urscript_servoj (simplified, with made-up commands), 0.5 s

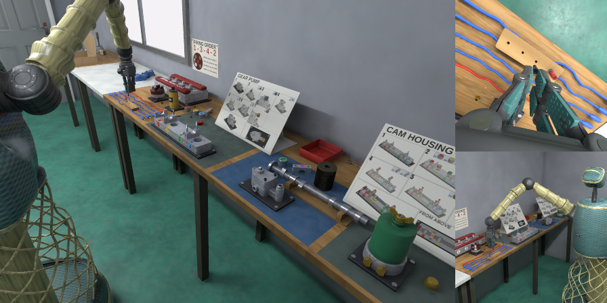R joints 130 21 5 84 -24 -47 47, 847 -394 107, 1 1 -100, 69 72 1, 8. Torso joints 652. Base. Camera -905 -671 641, 85 -16 -49, -17 -98 2
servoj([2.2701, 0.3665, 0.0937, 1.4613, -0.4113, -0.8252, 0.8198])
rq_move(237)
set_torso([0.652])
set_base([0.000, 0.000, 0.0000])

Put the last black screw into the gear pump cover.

servoj([2.3308, 0.4365, 0.1726, 1.4942, -0.5425, -0.9002, 0.4915])
rq_move(255)
set_base([0.000, 0.000, 0.0003])
